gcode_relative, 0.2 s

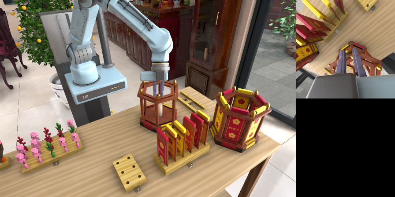R 608 183 230, 29 -19 -94, -55 -83 0, 15. Camera 1103 -141 615, -72 39 -57, 50 87 -4

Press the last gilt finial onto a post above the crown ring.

G91 G1 X-5.5 Y35.9 Z6.8 A-4.2 B-6.2 C-0.4 S0.0
